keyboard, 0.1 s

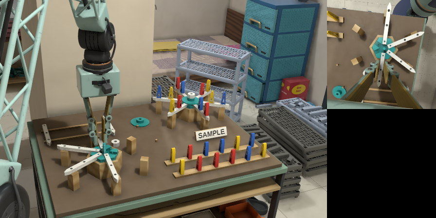R -176 668 1110, 0 100 0, -94 0 -35, 17. Base. Camera 1538, 2 45 89, 100 -5 0

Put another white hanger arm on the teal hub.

> z12
